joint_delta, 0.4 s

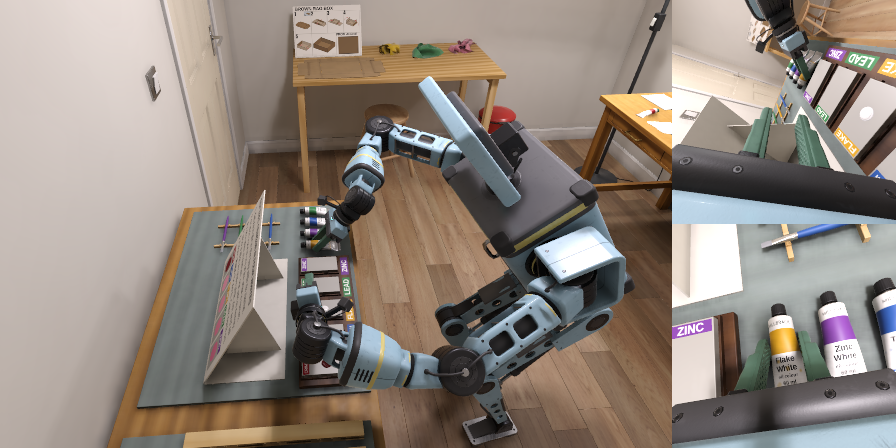R joints 132 49 -106 119 -133 72 88, 595 -229 28, 64 -7 -76, -12 -99 0, 34. L joints 105 22 -47 56 -53 80 -154, 654 65 158, -13 -97 -21, -12 23 -97, 28. Torso joints 258. Base. Camera 736 840 972, -15 -77 -63, -98 20 -1

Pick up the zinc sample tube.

R504500504502510504496512
